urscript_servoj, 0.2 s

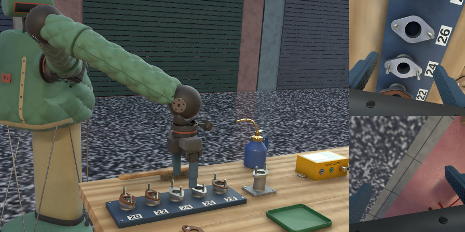R joints 94 19 -64 117 106 -112 102, 539 74 332, 0 0 -100, 0 100 0, 110. L joints 114 23 113 76 -123 -64 -132, 573 958 76, -3 3 -100, 71 71 0, 85. Torso joints 565. Camera 1470 1232 454, -92 -32 -22, -33 94 4
servoj([1.6435, 0.3300, -1.1197, 2.0449, 1.8574, -1.9548, 1.7852]) # right
rq_move(0) # right
servoj([1.9829, 0.3981, 1.9737, 1.3341, -2.1464, -1.1212, -2.3078]) # left
rq_move(59) # left
set_torso([0.565])

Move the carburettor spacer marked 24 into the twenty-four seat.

servoj([1.6447, 0.3295, -1.1194, 2.0452, 1.8581, -1.9550, 1.7868]) # right
servoj([1.9850, 0.3472, 2.0037, 1.3526, -2.1395, -1.1254, -2.2671]) # left
